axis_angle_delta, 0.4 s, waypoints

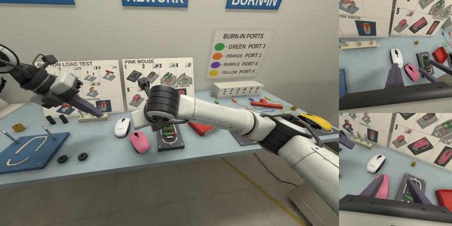R 514 86 87, 61 28 -74, 42 -91 0, 84. L 523 285 130, 37 -37 -85, 6 -91 42, 0. Base. Head 0 36. Camera 158 0 398, 81 0 -59, 0 -100 0

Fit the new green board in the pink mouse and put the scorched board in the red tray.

right position: 5.0 -7.6 -0.6; rotation: -0.05 0.17 -0.98 16.6
left position: 0.0 0.0 0.0; gripper: 0.0
base: 0.0 0.0 0.0
head: 0.0 -0.1
